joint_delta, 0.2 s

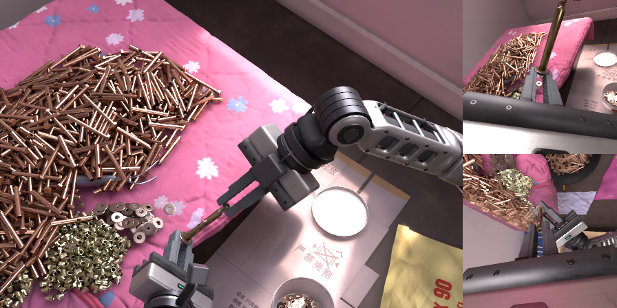R joints 53 41 -38 109 79 -76 143, 491 -99 265, 32 63 -70, -94 14 -30, 10. L joints 34 22 -44 105 39 -43 -37, 525 -28 187, 60 -71 -37, -74 -33 -59, 12. Torso joints 25. Camera 238 197 972, 37 -42 -83, -72 -69 3

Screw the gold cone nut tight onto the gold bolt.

R500497503499499495557515 L500500500500500501500488
